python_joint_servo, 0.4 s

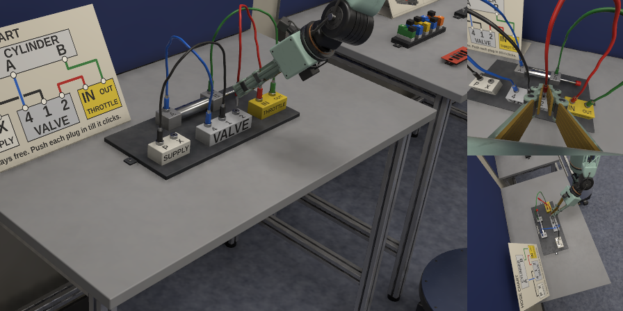R joints 27 42 115 -100 36 149, 681 -548 129, 10 -70 -71, -99 -12 -1, 11. Torso joints 155. Camera 1991 543 977, -65 -55 -52, -68 73 8
arm.servo_j([0.466, 0.735, 2.013, -1.744, 0.632, 2.600])
arm.gripper.move(0.011)
torso.move(0.155)

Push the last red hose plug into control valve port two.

arm.servo_j([0.463, 0.746, 2.017, -1.770, 0.643, 2.629])
arm.gripper.move(0.000)
